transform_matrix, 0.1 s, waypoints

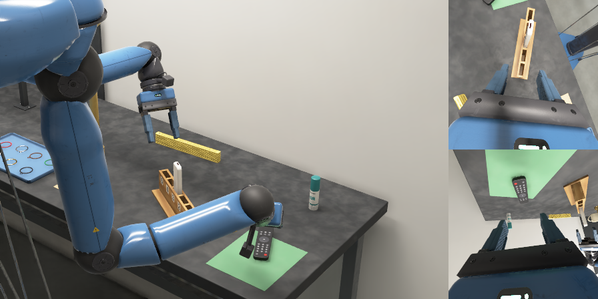R 511 -337 135, 67 35 -66, -46 89 0, 68. L 640 71 172, -29 -48 -83, -86 51 0, 60. Camera -702 -1115 1073, 71 52 -47, 60 -80 2
right matrix: -0.583 -0.465 0.667 0.511 -0.306 0.885 0.349 -0.337 -0.753 -0.001 -0.658 0.135; gripper: 0.068
left matrix: -0.423 -0.859 -0.287 0.640 -0.714 0.511 -0.479 0.071 0.559 0.002 -0.829 0.172; gripper: 0.060

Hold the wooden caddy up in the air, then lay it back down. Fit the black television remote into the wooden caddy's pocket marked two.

right matrix: -0.583 -0.465 0.666 0.511 -0.307 0.885 0.350 -0.337 -0.752 0.000 -0.659 0.105
left matrix: -0.420 -0.862 -0.282 0.640 -0.716 0.506 -0.480 0.072 0.557 0.000 -0.831 0.141
